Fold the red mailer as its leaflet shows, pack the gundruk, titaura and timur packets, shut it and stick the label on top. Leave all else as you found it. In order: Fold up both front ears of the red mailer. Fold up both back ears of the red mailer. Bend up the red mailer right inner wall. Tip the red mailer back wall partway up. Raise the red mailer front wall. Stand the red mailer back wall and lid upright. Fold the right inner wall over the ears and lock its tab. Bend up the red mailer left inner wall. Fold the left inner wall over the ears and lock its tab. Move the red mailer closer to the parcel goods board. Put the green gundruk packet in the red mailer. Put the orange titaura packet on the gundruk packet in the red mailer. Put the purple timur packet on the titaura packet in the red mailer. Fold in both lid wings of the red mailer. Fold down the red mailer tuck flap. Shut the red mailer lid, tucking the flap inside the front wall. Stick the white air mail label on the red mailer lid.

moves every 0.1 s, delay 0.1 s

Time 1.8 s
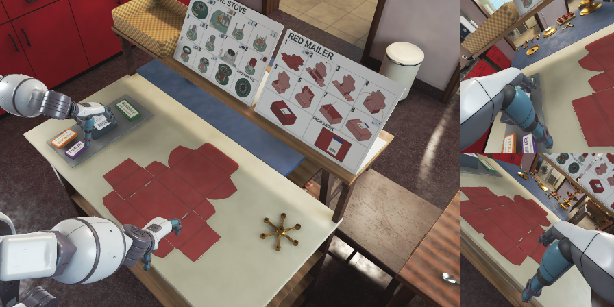C550 R439800402500600500549500587119t521486652i530630654m506630655e383659321 L368794522500600500451500413119t522514652i530370654m506370654e249757544

hold
R500499500 L500499500
R500495500e500495500 L500495500e501508498
R500490500e500491499 L500490500e503512496
R500486500e500487498 L500486500e502507495
R500483500e500483499 L499483500e502501495
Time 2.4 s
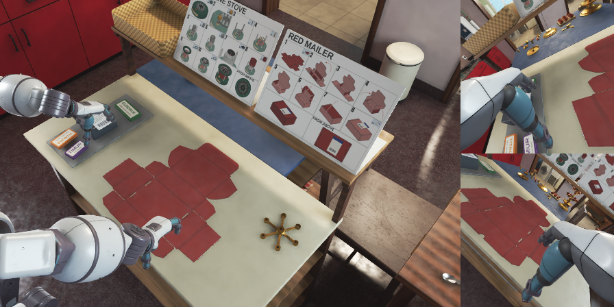C550 R439796402500600500549500587119t521486652i530630654m506630655e383655321 L368790522500600500451500413119t522514652i530370654m506370654e250760542

R500479500e499479501 L500479500e502497494
R500476500e497476503 L500476500e503495494
R500474500e494474504 L500474500e504493494
R500477500e496477503 L499477500501500500500e503491495
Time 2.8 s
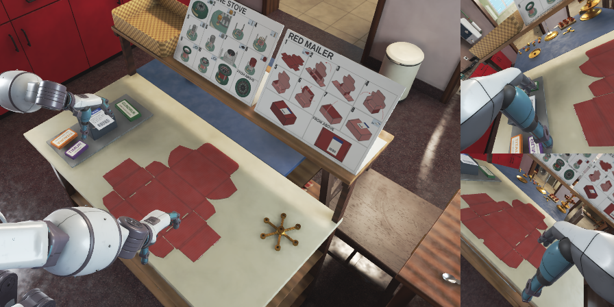C550 R439785402500600500549500587119t521486652i530630654m506630655e381645322 L368779522500600500451500413119t522514652i530370654m506370654e251757540

R500482500501500500500e500481500 L500482500e501490495
R500482500e501482499 L501482500e501489496
R500481500500500500500e500480500 L501480500e501488495
R500479500e499479501 L500478500e501487496
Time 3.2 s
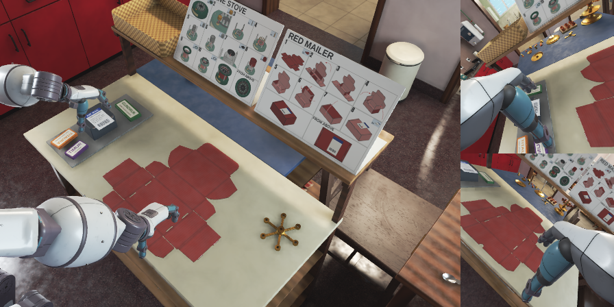C550 R439777402500600501549499587119t521486652i530630654m506630655e381636322 L368770522500600501450501413119t522514652i530370654m506370654e252752538

R500479500e499480500 L499480500e501487496
R500479500e499479501 L499479500e501487496
R500480500e500480500 L500480500e501486496
R500478500e499479501 L501479501e501485496
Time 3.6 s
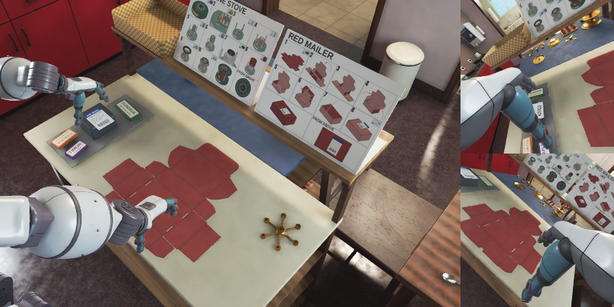C550 R439769402500600500549499587119t521486652i530630654m506630655e380627323 L368762522500600501450501413119t522514652i530370654m506370654e252746536

R500479500e500479500 L500479500e501485495
R500478500e500479500 L500478500e501484495
R500480500e501480499 L500479500e500484495
R500479500e500479499 L500478500e500484495
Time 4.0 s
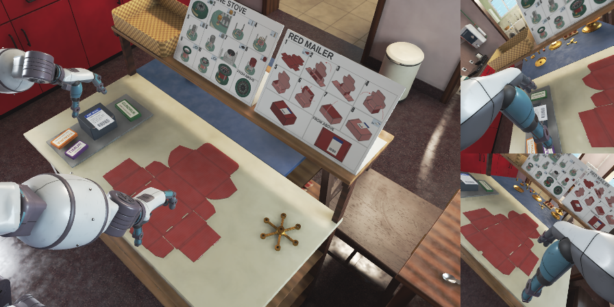C550 R439759402500600500549500587119t521486652i530630654m506630655e380618322 L368753522500600501450501413119t522514652i530370654m506370654e253739534

R500479500501500500500e501480498 L500479500e500484494
R500478500e501479497 L500478500e499482494
R500479500e502479497 L500479499e499482494
R500479500e502480497 L500479499e499482493
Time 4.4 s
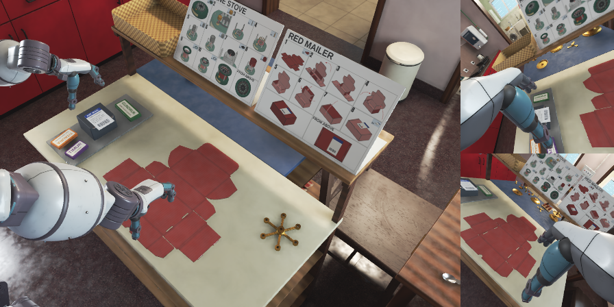C550 R439750402500600501549499587119t521486652i530630654m506630655e381609321 L368743522500600501450501413119t522514652i530370654m506370654e253732531

R500479500e501479497 L500479500501500500500e498483492
R500479500500500499500e502480496 L500479500e498482492
R500480500e504481496 L499480500e497482491
R500481500e504481496 L499480500e497483490
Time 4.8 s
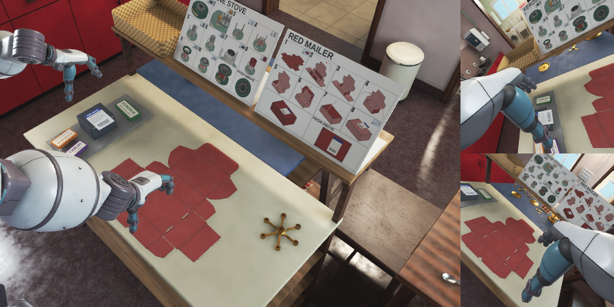C550 R439739402501600501549498587119t521486652i530630654m506630655e382600320 L368733522500600502450502413119t522514652i530370654m506370654e252724528

R500480500e503480497 L500480500e498484489
R500481500e504481497 L500483500e498486487
R500484500e507484496 L500486500e496486486
R500490499499500501500e511488494 L500491500499500500500e494488485
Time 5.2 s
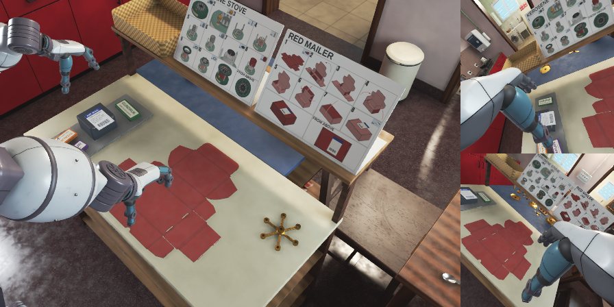C550 R439732402501600501549498587119t521486652i530630654m506630655e384592318 L368725522500600502450502413119t522514652i530370654m506370654e251717522

R500495499e508492497 Le497497487
R500500500e505497503 L500503500e501507491
R500503501499500501500e502499505 L500507500499500501500e503511496
Re498499501
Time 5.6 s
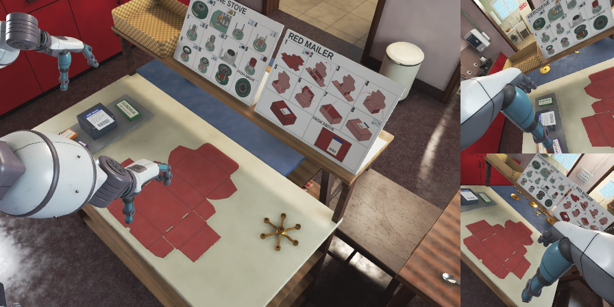C550 R439731401500600500549500587119t521486652i530630654m506630655e387590319 L368726522499600500450500413119t522514652i530370654m506370654e251719518

hold
R499498499
hold
B500499499
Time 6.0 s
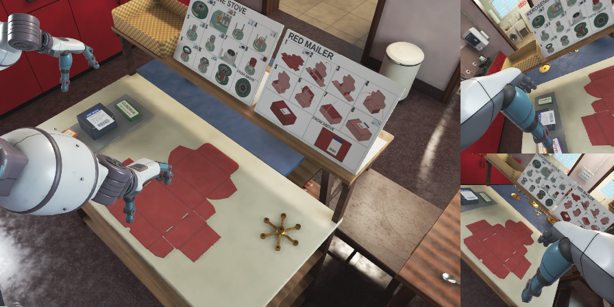C550 R439731402500600500549500587119t521486652i530630654m506630655e386590319 L368725522499600500450500413119t522514652i530370654m506370654e251718518

B501495497
B502490494
L502499500 B502485491
B503480488
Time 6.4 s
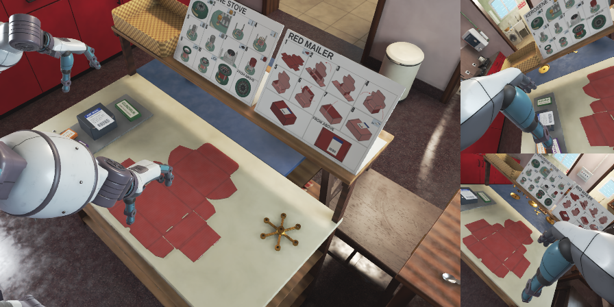C550 R442730398500600500551500586119t521486652i530630654m506630655e389590315 L374725520500600500449500414119t522514652i530370654m506370654e257718517

B504476485
B505473483
B505470482
B505467480
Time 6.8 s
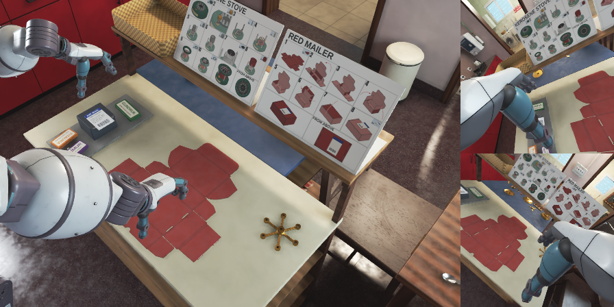C550 R453731387500600500554500584119t521486652i530630654m506630655e397590305 L389725511499600500445500416119t522514652i530370654m506370654e275718513

B505465479
B505463478
B506463477
B506463477
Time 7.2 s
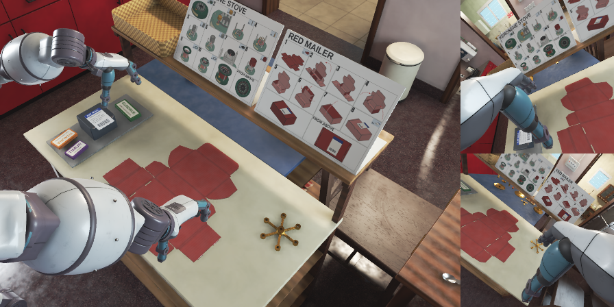C550 R468731369500600500560500580119t521486652i530630654m506630655e407590290 L413725497499600500440500420119t522514652i530370654m506370654e299718506

B505464478
B505465479
B505468480
B505470482
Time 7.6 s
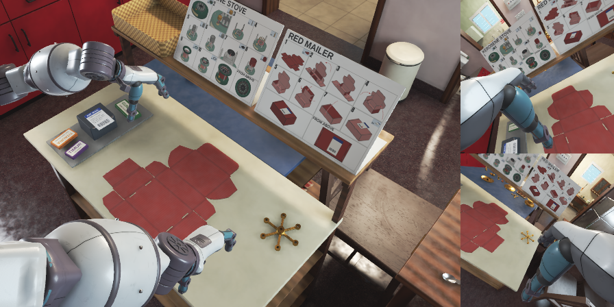C550 R482731349499600500565500576119t521486652i530630654m506630655e415590276 L435725481499600500435500424119t522514652i530370654m506370654e322718498

B504473484
B504477486
B503482488
B502486491
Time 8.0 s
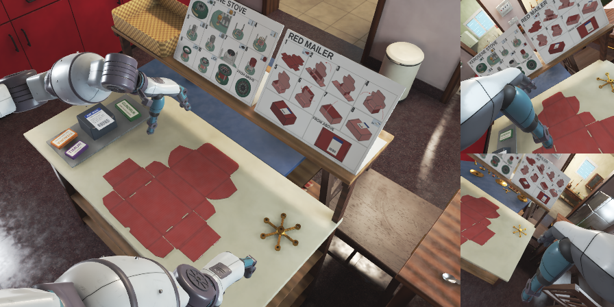C550 R491731335499600500568500573119t521486652i530630654m506630655e420590266 L451725469499600500431500427119t522514652i530370654m506370654e337718492

B502491494
B501496497
hold
hold
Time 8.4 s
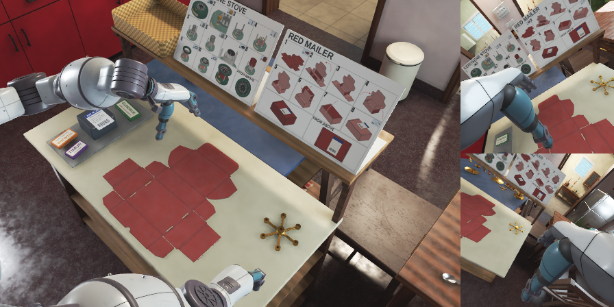C550 R493731331499600500570500572119t521486652i530630654m506630655e421590263 L455725465499600500430500428119t522514652i530370654m506370654e341718491

hold
hold
hold
hold
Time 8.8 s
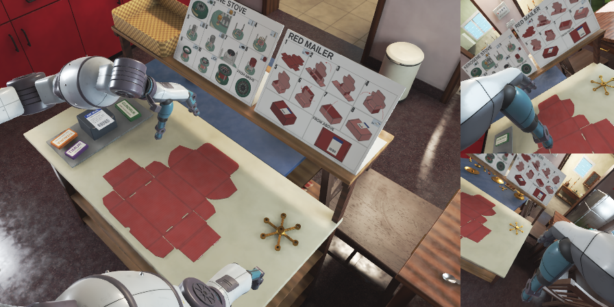C550 R493730331500600500570500572119t521486652i530630654m506630655e421590263 L455725465499600500430500428119t522514652i530370654m506370654e341718491

hold
hold
hold
Li499500500m500503500
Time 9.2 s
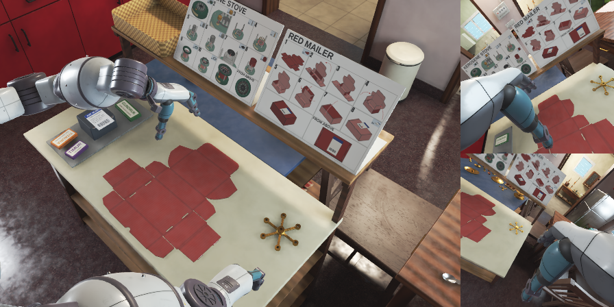C550 R493730331500600500569500572119t521486652i530630654m506630655e421590263 L455725465499600500430500428119t522514652i530370654m506370654e341718491

Li497500500m500524497
Li494500500m501557479
Li493500499m502568451
Lm502548445
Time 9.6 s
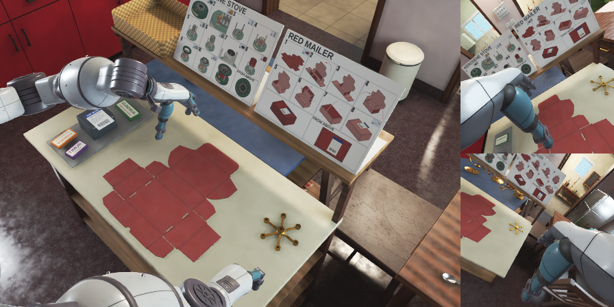C550 R493731331500600500570500572119t521486652i530630654m506630655e421590263 L455725465499600500430500428102t522514652i525371653m506413643e341718491

Lm502519461
L500500500
Lm500501495
hold
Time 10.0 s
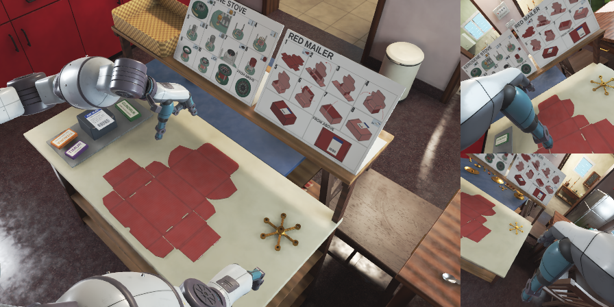C550 R493730331500600500569500572119t521486652i530630654m506630655e421590263 L455725465499600500430500428084t522514652i522374654m508445594e341718491

Ri499500500m500497500 Lm500500499
Ri497500500m500476497
Ri494500500m501442479
Ri493500499m502432450
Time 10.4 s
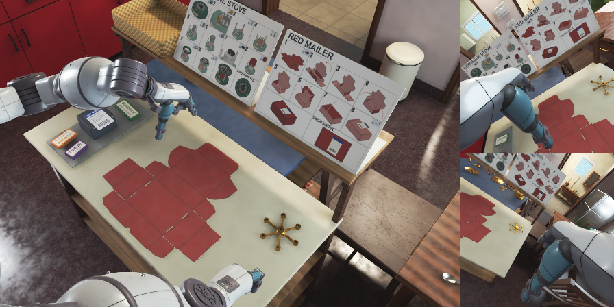C550 R493730331500600500570500572101t521486652i526629653m506587643e421590263 L455725465499600500430500428084t522514652i522374654m508446593e341718491

Rm502452445
Rm502481461
hold
Rm500500495
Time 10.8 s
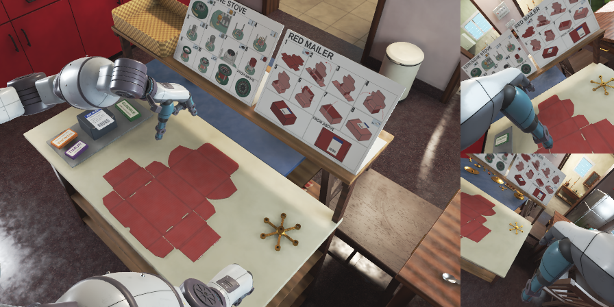C550 R493730331500600500570500572083t521486652i522626654m508554595e421590263 L455725465499600500430500428084t522514652i522374654m508446593e341718491

Rm500500498
hold
R500501500
R501502500
R502504501500499499500
R503505501
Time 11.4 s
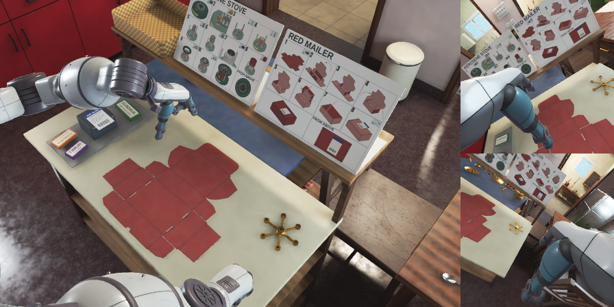C550 R493731331500600500569500572083t521486652i522625654m508554593e422591262 L455725465499600500430500428084t522514652i522374654m508446593e341718491

R504507501500499499500
R504508501500498499500
R504509502500498498500
R504511503500498498500
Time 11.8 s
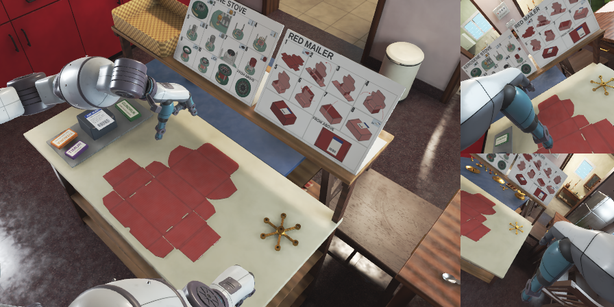C550 R495735332502600500567499574083t521486652i522625654m508554593e425596259 L455725465499600500430500428084t522514652i522374654m508446593e341718491

R505512503500498498500
R505514503500498498500e511521484
R504516504499497498500e511525482
R504517504499497498500e512526483
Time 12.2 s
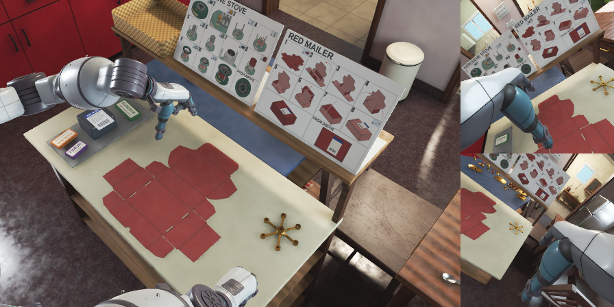C550 R497741333505600500564497576083t521486652i522625654m508554593e430604252 L455725465500600500430500428084t522514652i522374654m508446593e341718491

R504518505499497498500e513528484
R504518506499496498500e513530483
R502522507499496499500e514533484
R502522508499496499500e514536484
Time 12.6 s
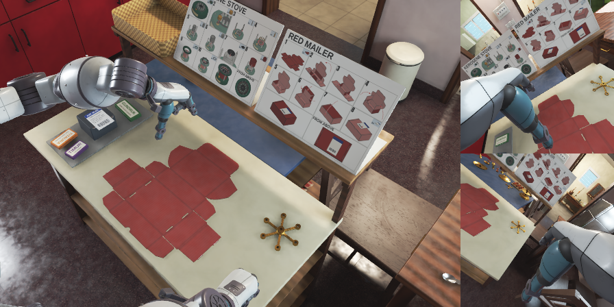C550 R499748335507600498561497580083t521486652i522625654m508554593e436617246 L455725465499600500430500428084t522514652i522374654m508446593e341718491

R501523510498495499500e514538485
R500523512498495499500e514540486
R498525513498495500500e515542488
R497524514499494500500e513542489
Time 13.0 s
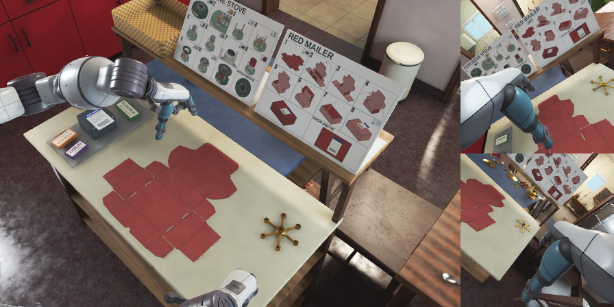C550 R499759340508600496555499584083t521486652i522625654m508554593e443634241 L455725465499600500430500428084t522514652i522374654m508446593e341718491

R494525516498493500500e513544491
R492527517498493501500e513547493
R492525519498492501500e512546495
R490525521498491501500e512546498
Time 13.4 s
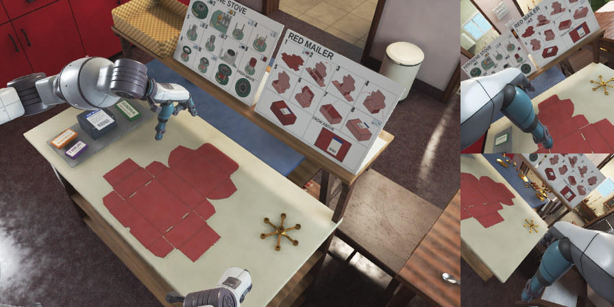C550 R496771348507600494544502590083t521486652i522625654m508554593e449654238 L455725465499600500430500428084t522514652i522374654m508446593e341718491

R487525522499491501500e511546500
R485524524499490502500e510547502
R484522525499489502500e509548504
R482523526499489503500
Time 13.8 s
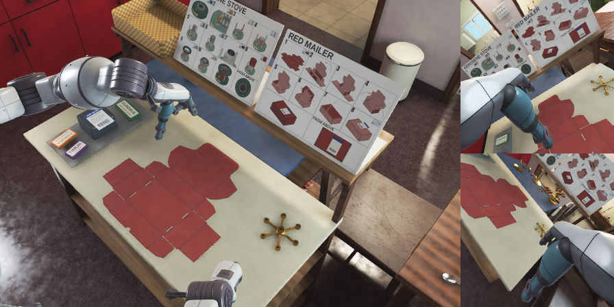C550 R489782358505600493529505595083t521486652i522625654m508554593e453675239 L455725465499600500430500428084t522514652i522374654m508446593e341718491

R482519528500489502500
R480519528500488502500
R479516529501487503500
R478514529501487503500
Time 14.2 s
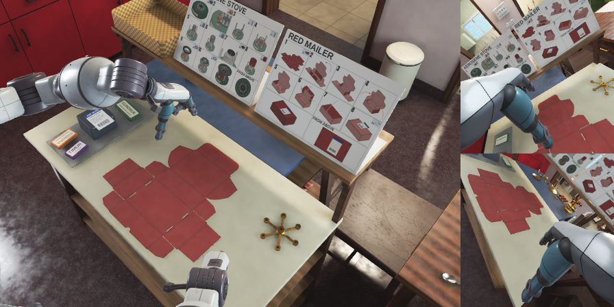C550 R481790369503600493514506599083t521486652i522625654m508554593e456695244 L455725465499600500430500428084t522514652i522374654m508446593e341718491

R477513529501487502500
R476511529502487502500
R476508529503487502500
R476507529503487502500e500537519
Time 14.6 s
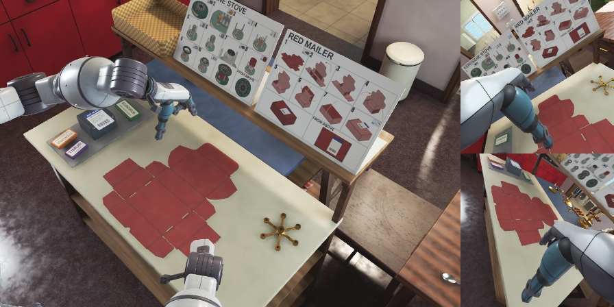C550 R469795383501600496491504600083t521486652i522625654m508554593e458712251 L455725465499600500430500428084t522514652i522374654m508446593e341718491

R477505528503487502500e499537520
R477504526503487502500e499533520
R477503525503488502500e500529520
R479501524504488502500e499526519
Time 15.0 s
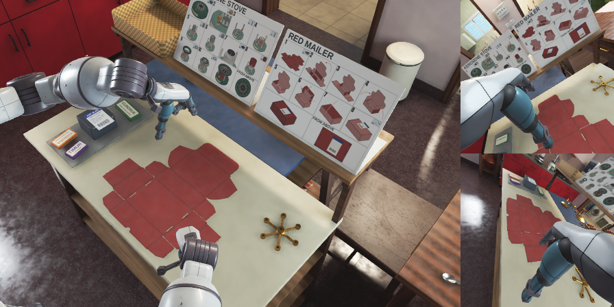C550 R459797395498600501472499596083t521486652i522625654m508554593e457727260 L455725465499600500430500428084t522514652i522374654m508446593e341718491

R480501522504489502500e498524518
R481499521504490501500e498522517
R482499519504491501500e498520517
R484498517504491501500e498517515
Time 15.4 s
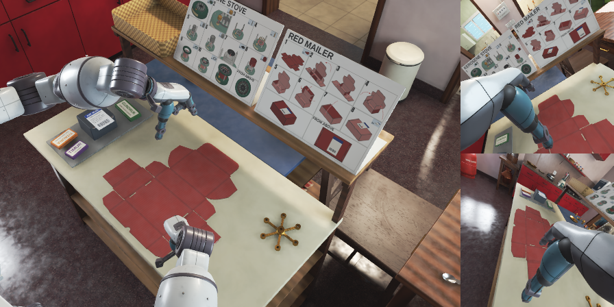C550 R451797403496600506458493591083t521486652i522625654m508554593e456736268 L455725465499600500430500428084t522514652i522374654m508446593e341718491

R486497515503492501500e498515514
R487498513503494501500e498513513
R489499511502495501500e498511510
R492498508502495501500e498508509
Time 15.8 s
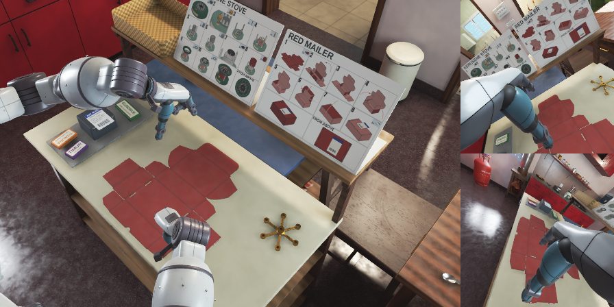C550 R444796410493599510448488584083t521486652i522625654m508554593e455742273 L455725465499600500430500428084t522514652i522374654m508446593e341718491

R494499506502496501500e498506507
R495500504501498500500e499505504
hold
R499499501
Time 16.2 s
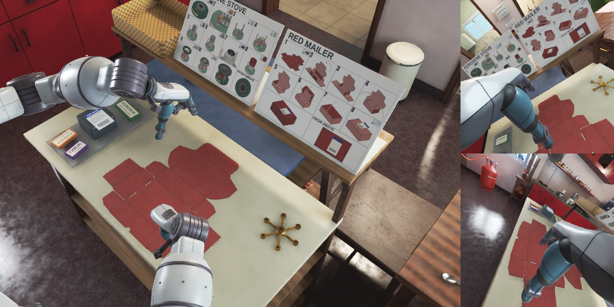C550 R442796412492599511445486582083t521486652i522625654m508554593e455744275 L455725465499600500430500428084t522514652i522374654m508446593e341718491

hold
hold
hold
hold
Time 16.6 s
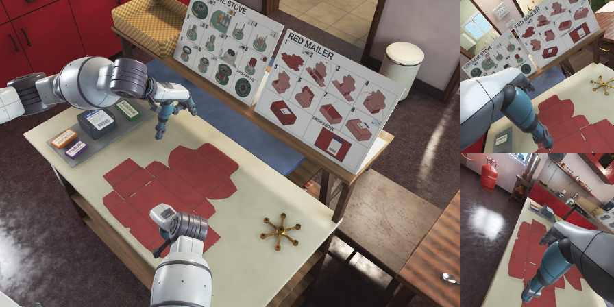C550 R442796412492599511445486582083t521486652i522625654m508554593e455744275 L455725465499600500430500428084t522514652i522374654m508446593e341718491

R500503501t500502501i499498501 L490510501500505499500t500498501i499502501
R500506501t500505501i499494500 L479520503500510499500t500495501i500506500
R499508501t500508501i500491500 L474525505500512499500t500492501i500509500
R499506501500499500500t500511501i500490500 L474522504500513498500t500489501i500510500
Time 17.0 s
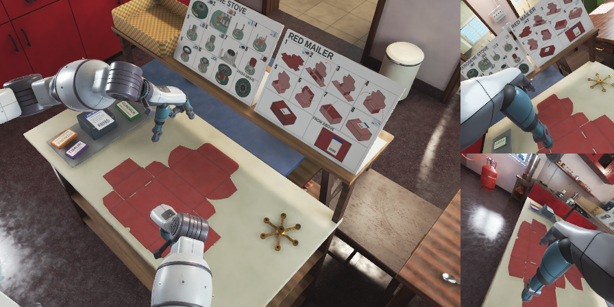C550 R442798412492599511445486582078t521489652i521620655m508554593e454745276 L450731466500600501424501436078t522511652i522379655m508446593e330723494

R499507500t500512501i500490500 L475523503500513498500t500488501i500510500
R500507499i500490500 L476524503499512499500i500510500
R501507500t500505498i500489496 L477523503499512499500t500495499i500511497e460510507
R500507500t500506499i501489491 L476523503500512499500t499494499i500511491e459508506
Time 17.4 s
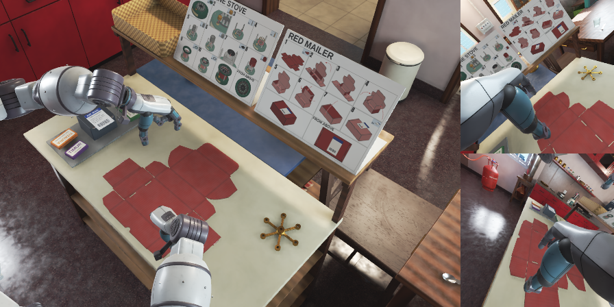C550 R442800412492599511444486582059t522502654i522608654m508554593e454746276 L439740467503600501413503451059t522498654i522392654m508446593e313729497

R499508500t500508500i502490486 L475524504500512499500t500492499i502510486e459508505
R499507500t500508498i503491484 L475524503499512499500t500492498i503509484e459508503
R500507501t500510492i502491489 L476524504499512499500t501491492i503509489e459507502
R501506501t502512484i502491495 L477522503500512498500t502489485i502509495e460504501
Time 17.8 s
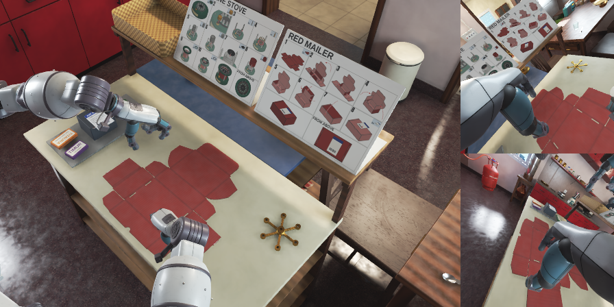C550 R442804412492599511444486582042t522511652i524593637m508554593e453747276 L428751468505600500405504468042t522489652i524407638m508446593e295732498

R500508500t502511482i501490499 L476524503500512499500t502489482i501510499
R500507500t501509487i501490500 L476524503499512499500t501490487i501510500
R500507500t500509494i500495500 L476523504499512499500t500491494i500505500
R499507500t500509498i500496500 L476524504499512499500t500490498i500504500
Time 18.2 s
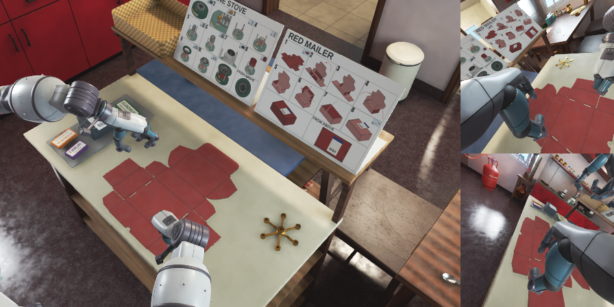C550 R442807413492599511444486582022t524525634i526581635m508554593e452749277 L418761469507600499401506486022t524475634i526419635m508446593e278733498

R499507500t500508500 L476523504500512498500
R500508500t500507500 L476523504500512498500t500494500
R500507500t500502500 L476524503499512499500t500498500
R500507500t501502500 L476524503499512499500t500499500
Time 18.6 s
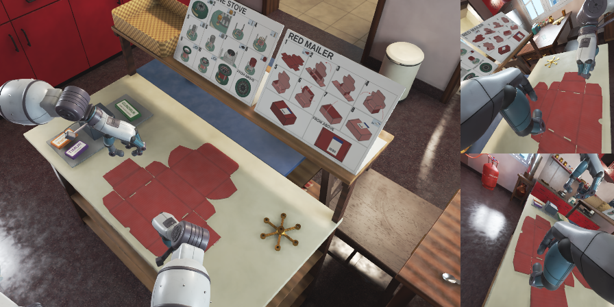C550 R442810413492599511444486582011t524535633i526578635m508554593e451750277 L407771471509600498401509505012t524465633i526421635m509446593e264732496

R500507500t500502500 L476524504500512499500t500498500
R500507500t501500500i500498500 L476523504500512499500t500500499i500501499
R500507500t501504498i501495498m500500497 L476523503499512499500t501496498i501505498m500500497
R500507500t500502500i500501500m500501500 L476523503500512499500t500498500i500499500m500500499
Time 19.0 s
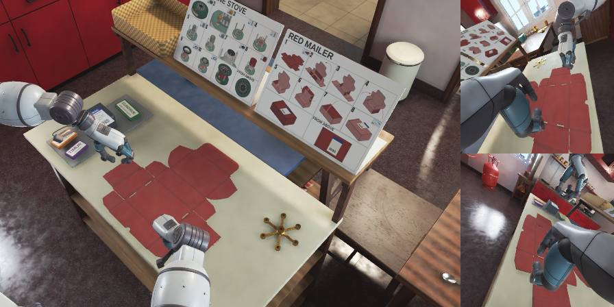C550 R442813413492599511444486582009t524536633i526577635m508554593e450751277 L397781472510599496403511523010t524464633i526422635m509446593e252729495

R500507501m500500501 L476525504500512499500t500498500i500502500
R500507501i499503501 L477525504499512499500t500500501i499497501m500500502
R500507500 L478527503499511499500
R500507500 L480529503500510499500e490499497
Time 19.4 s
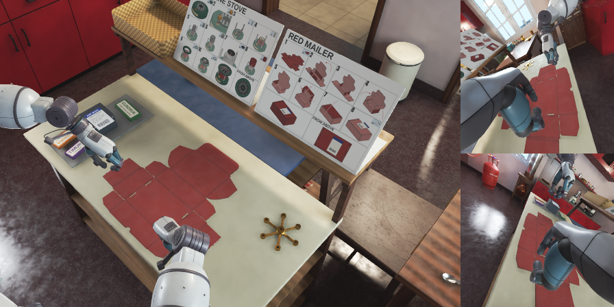C550 R442816413492599511444486582008t524538633i526579635m508554593e449752278 L385794473512599494410513542008t524462633i526422635m509446593e245728492

R500507500 L482531502500509500500
R500507500 L485531502500508500500
R500506500 L491533501500505500500
R500507500 L495535500500503500500
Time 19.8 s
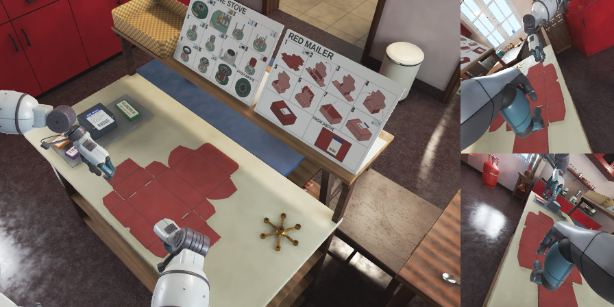C550 R442819413492599511444486582008t524538633i526579635m508554593e449753278 L379806474512599493415514551009t524462633i526421635m509446593e243730490

R500508500 L498535499
R500507500 L500533499
L501520500
L500507500
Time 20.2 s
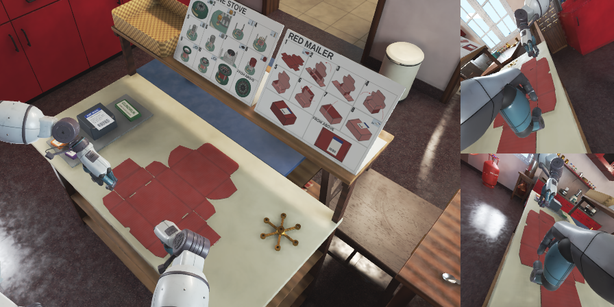C550 R442822413492599511444486582008t524538633i526579635m508554593e448755278 L379820473511599492416514552009t524462633i526421635m509446593e245736488

hold
R499501500
hold
hold
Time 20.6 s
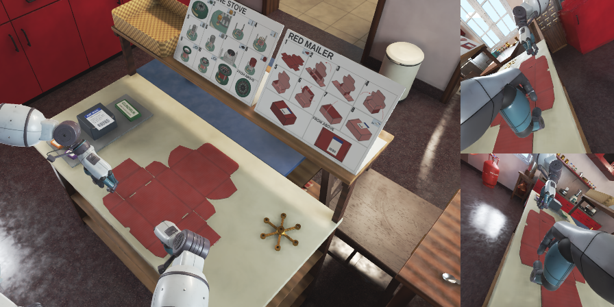C550 R441822413492599511444486582008t524538633i526579635m508554593e448755278 L379821473512599492416514552009t524462633i526421635m509446593e245736488

R501510499 L501511500
R502520497501501501500 L501522499
R500522498 L501524497500499500500e505509497
R500516501 L502516499
